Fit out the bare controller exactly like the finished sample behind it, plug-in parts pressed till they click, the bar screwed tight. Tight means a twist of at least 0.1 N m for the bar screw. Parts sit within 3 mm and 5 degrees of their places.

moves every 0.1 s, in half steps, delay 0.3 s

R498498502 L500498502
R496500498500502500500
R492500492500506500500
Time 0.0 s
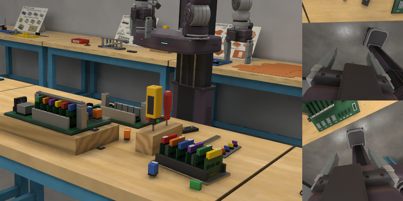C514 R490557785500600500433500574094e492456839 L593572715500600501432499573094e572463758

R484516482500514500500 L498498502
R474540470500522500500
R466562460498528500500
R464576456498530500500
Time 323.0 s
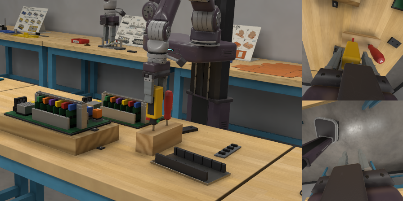C514 R448573860500600500419500559034e484464832 L511592627499600501556500583062e533489675

L536444574500500498500
L530470562
L522488544
L512498522
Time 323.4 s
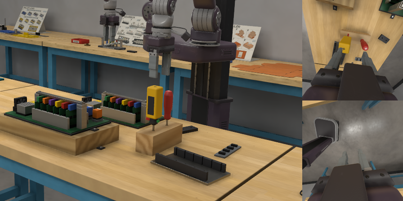C514 R448573861500600500419500559034e484463832 L515572636499600500556500583062e538474687

hold
hold
hold
hold
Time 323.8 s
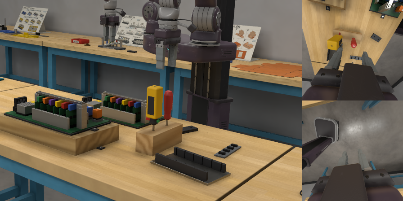C514 R448573861500600500419500559034e484463832 L519568645499600500556501583062e541467695

hold
hold
hold
hold
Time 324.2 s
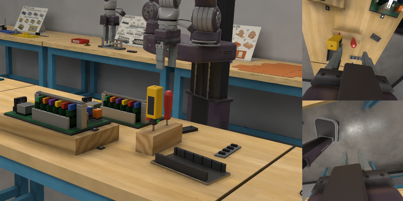C514 R448573861500600500419500559034e484463832 L519569645500600500556500583062e541468695

hold
hold
hold
hold
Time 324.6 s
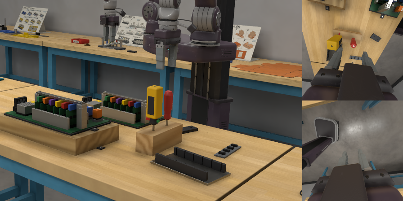C514 R448573861500600500419500559034e484463832 L519569646500600500556500583062e541468695

hold
hold
hold
hold
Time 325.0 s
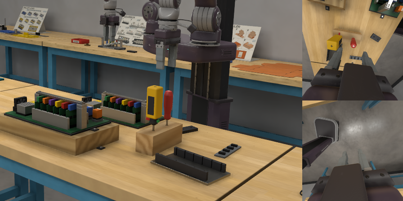C514 R448573861500600500419500559034e484463832 L519569646500600501556500583062e541468695

done
